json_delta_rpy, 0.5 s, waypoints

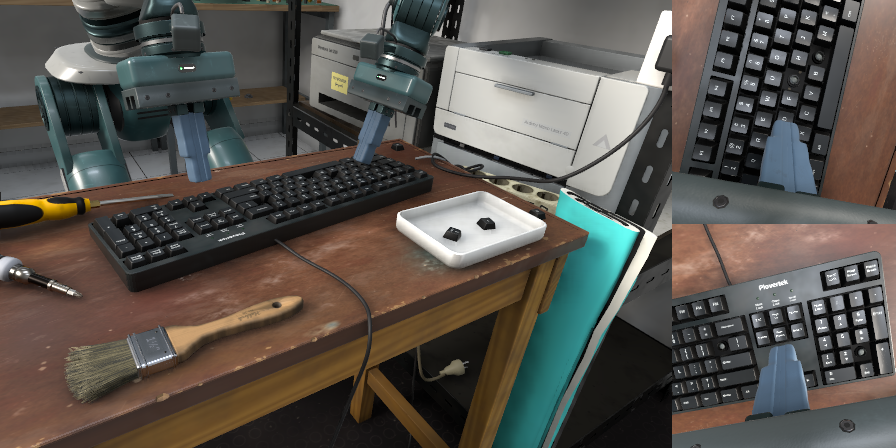R 459 -141 73, 30 -1 -96, -2 -100 0, 0. L 465 113 44, 0 -38 -92, -100 1 -1, 0. Base. Camera 921 -359 289, -64 60 -49, 65 75 7

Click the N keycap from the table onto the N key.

{"right": {"position": {"x": 0.0, "y": -0.1, "z": -0.1}}, "left": {"position": {"x": 89.2, "y": 49.5, "z": 23.6}, "rotation": {"roll": -3.4, "pitch": -0.3, "yaw": 30.7}, "grip": 0.20}, "base": {"forward": -0.2, "left": 0.0, "turn_left": 0.0}}
